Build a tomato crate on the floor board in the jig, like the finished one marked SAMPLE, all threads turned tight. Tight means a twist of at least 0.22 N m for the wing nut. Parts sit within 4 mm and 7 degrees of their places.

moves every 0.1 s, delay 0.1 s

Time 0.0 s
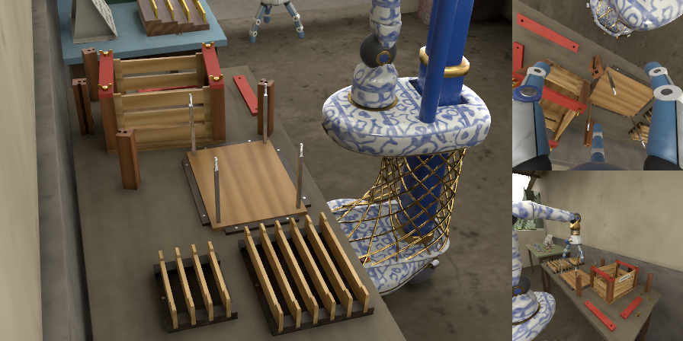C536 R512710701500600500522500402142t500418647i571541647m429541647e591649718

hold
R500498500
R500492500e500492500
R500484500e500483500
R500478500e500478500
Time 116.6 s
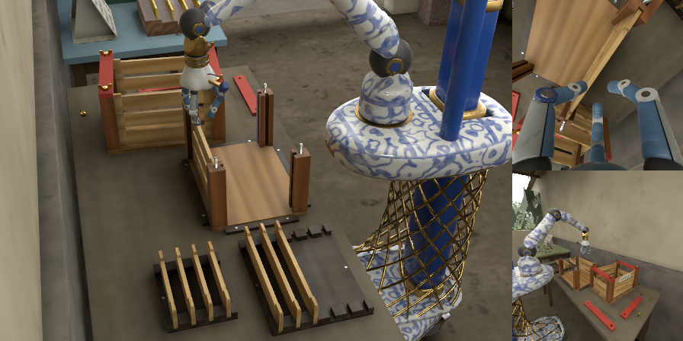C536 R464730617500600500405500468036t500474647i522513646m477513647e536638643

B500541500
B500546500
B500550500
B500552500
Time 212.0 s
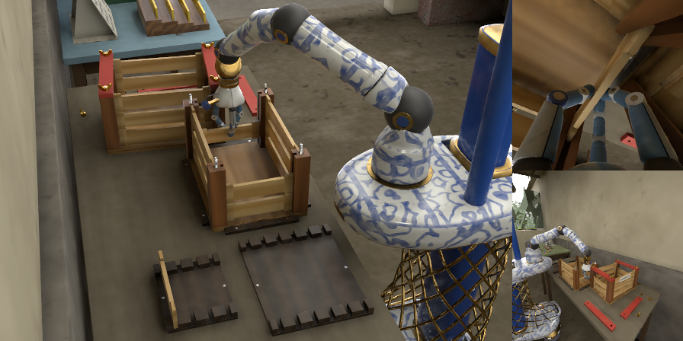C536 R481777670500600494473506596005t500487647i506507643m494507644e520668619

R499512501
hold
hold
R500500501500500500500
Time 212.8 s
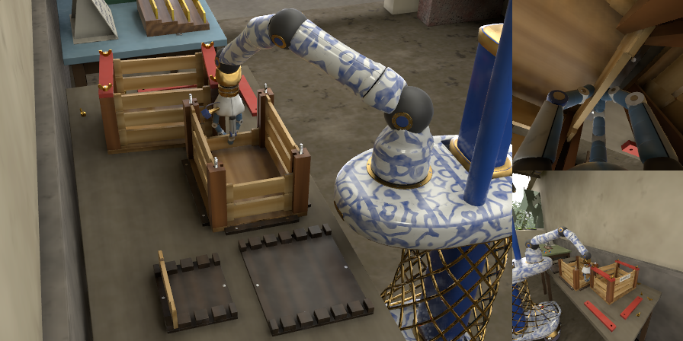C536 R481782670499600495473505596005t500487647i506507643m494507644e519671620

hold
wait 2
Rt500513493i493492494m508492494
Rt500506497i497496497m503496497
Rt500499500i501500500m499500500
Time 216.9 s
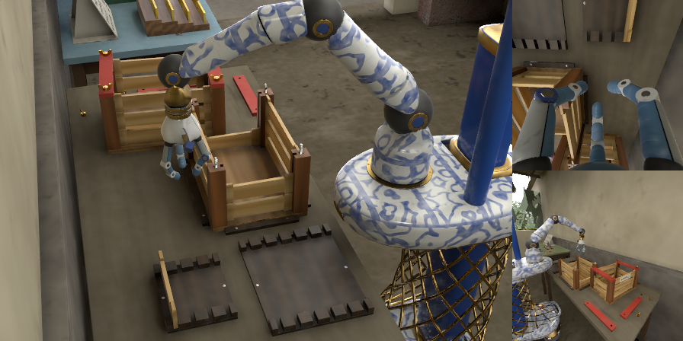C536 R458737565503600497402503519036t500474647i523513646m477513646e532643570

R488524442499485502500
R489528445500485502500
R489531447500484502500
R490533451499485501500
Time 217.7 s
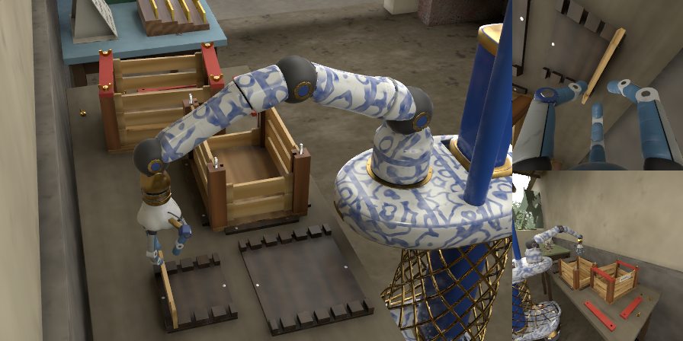C536 R449760521502600498403501476036t500474647i523513646m477513646e519668551

hold
hold
hold
hold
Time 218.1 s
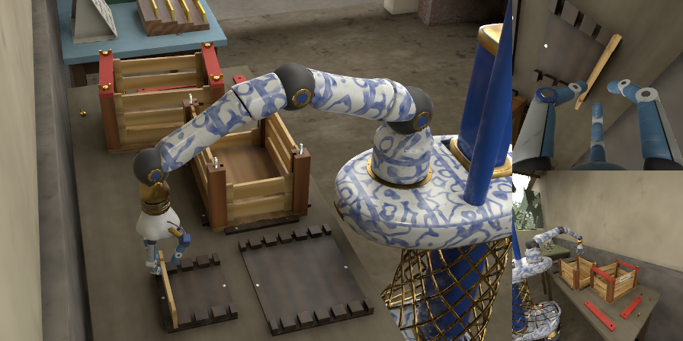C536 R449762519501600497404500474036t500474647i523513646m477513646e518670550

hold
hold
R500499501
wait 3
R500507498502499501500
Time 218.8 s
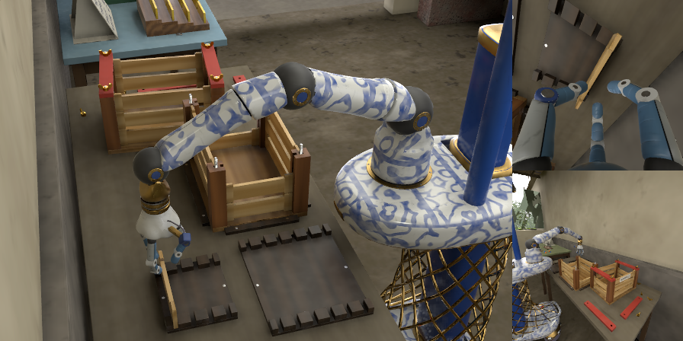C536 R449762519501600497403500474036t500474647i523513646m477513646e518670550

R499513497503499501500
R499510498
R500503500
hold
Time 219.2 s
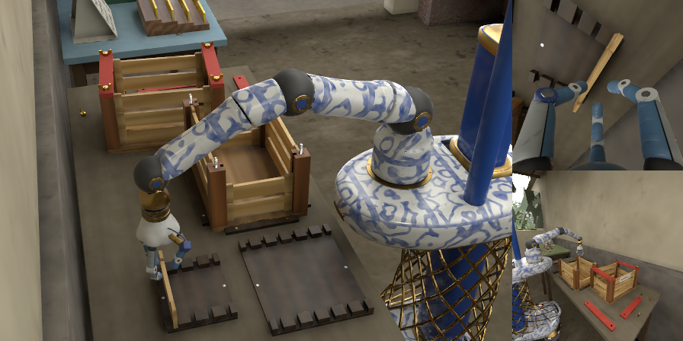C536 R448766518500600500404500473036t500474647i523513646m477513646e518673548

R500500500
hold
R500500500
hold
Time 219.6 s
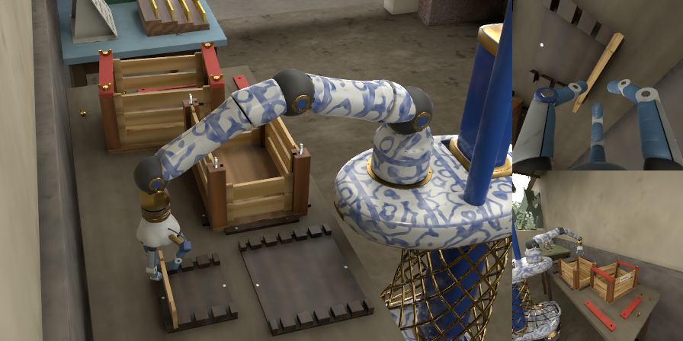C536 R448766518500600500404500473036t500474647i523513646m477513646e518673548

hold
R500509504
R500520508501500500500
R500530507
R500534503
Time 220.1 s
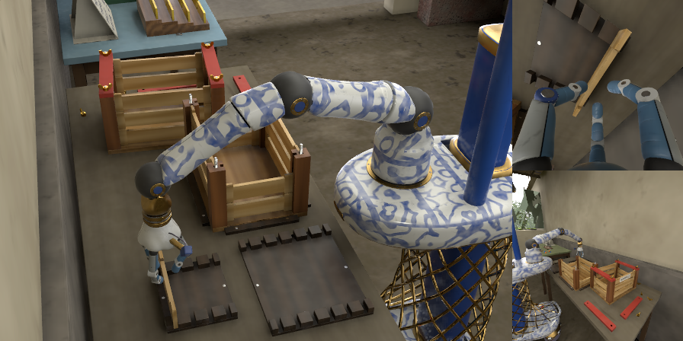C536 R448772520500600501404500473036t500474647i523513646m477513646e517674549

R500530501
R499521501
R500510501
hold
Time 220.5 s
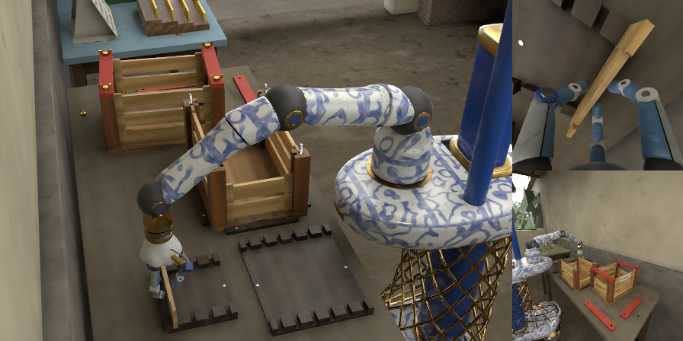C536 R448783521500600501404501473036t500474647i523513646m477513646e515682548

hold
Rt500504500i498499500m502499500
Rt500509500i493496500m507496500
Rt500513500i490495500m510494500
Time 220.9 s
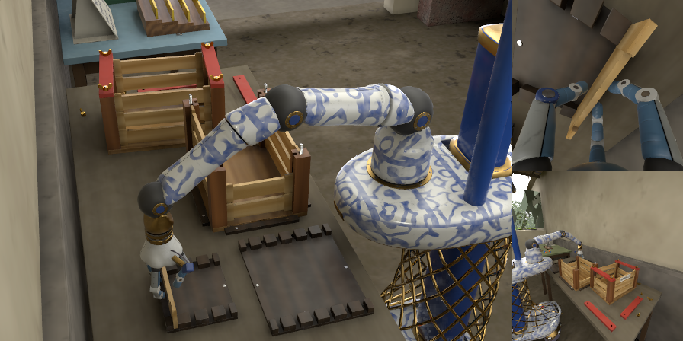C536 R448783521500600501404500473033t500476647i522512646m478512646e515682548

Rt500508500i490494500m510494500
Rt500506500i495498500m505498500
Rt500501500i495497500m505497500
Rt500507497i494496497m506496497
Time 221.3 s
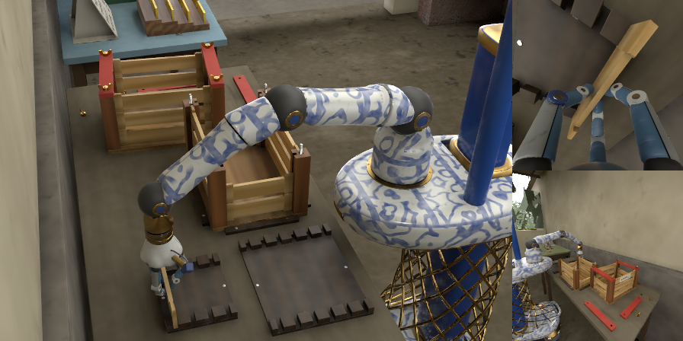C536 R448783521500600501404500473014t500485648i513508647m487508647e515682548

Rt500511494i489493493m511493493
Rt500514493i487491491m513491491
Ri491492493m509492493
Rt500514493i493491494m507491494
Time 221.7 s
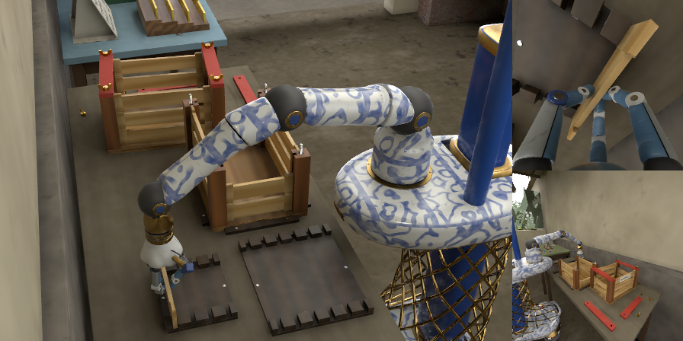C536 R448783521500600501404500473006t500487647i507507644m493507644e515682548

Rm507491494
Ri493491494
R500498500
R500488500
R500475503500501500500i491492493m509491493
R502461513500506500500
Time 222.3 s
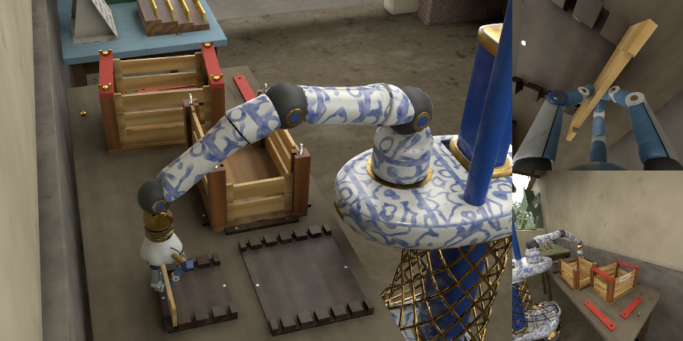C536 R449780521500600501404500473006t500487647i507507644m493507644e515680548

R505451523500511500500
R508445531500515500500e518455513
R509444535500516500500e520457514
R509445537500517499500
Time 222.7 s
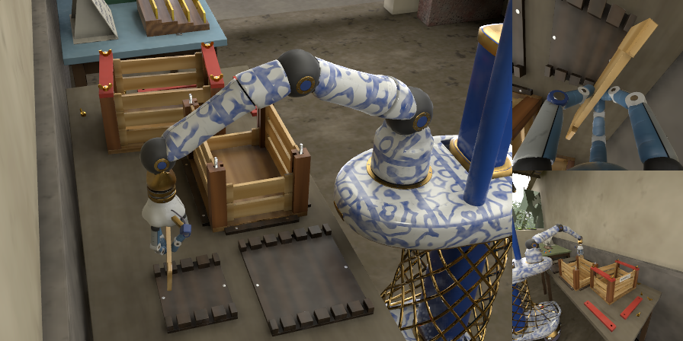C536 R451759532499600500400499490005t500487647i506507644m494507644e521664553

R509447540500518499500
R509452546500518499500
R511458552501519499500
R512468558501519499500
